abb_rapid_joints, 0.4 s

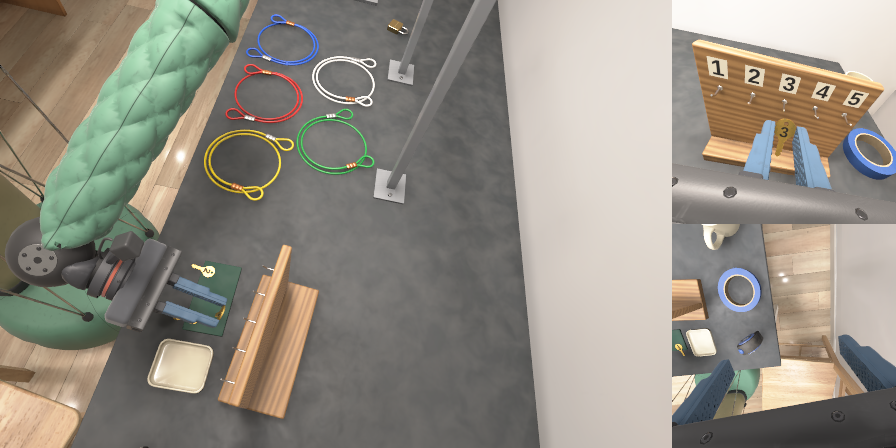R joints -8 102 4 109 100 -82 20, 611 -645 313, 0 0 -100, 0 -100 0, 110. L joints 91 -7 -119 110 -163 94 122, 615 -305 146, 91 -20 -38, -21 -98 0, 21. Torso joints 688. Camera 714 -434 694, 11 46 -88, 99 4 15
T_ROB_R: MoveAbsJ [-7.8,102.0,4.4,109.2,99.7,-82.5,19.8], vmax, fine, tool0;
T_ROB_R: g_MoveTo 110.0;
T_ROB_L: MoveAbsJ [90.7,-7.2,-119.1,109.9,-163.0,94.1,122.0], vmax, fine, tool0;
T_ROB_L: g_MoveTo 20.5;
Set_torso [688.0];

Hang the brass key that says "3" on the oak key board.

T_ROB_R: MoveAbsJ [-7.4,102.0,4.4,109.2,99.9,-82.9,19.8], vmax, fine, tool0;
T_ROB_L: MoveAbsJ [91.0,-7.1,-119.5,107.6,-163.1,92.0,122.1], vmax, fine, tool0;
T_ROB_L: g_MoveTo 0.0;
Set_torso [684.1];
